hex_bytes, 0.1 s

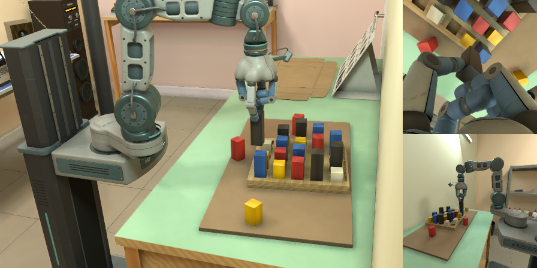R 116 478 1147, 0 100 -1, -35 -1 -94, 28, tips 0 -24 158, -16 0 128, 0 22 158, 22 0 96. Base. Camera 1536, -3 42 91, 100 7 0

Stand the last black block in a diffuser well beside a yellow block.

81072C89D806803793EB3800800800800800800800800800800800800800800800
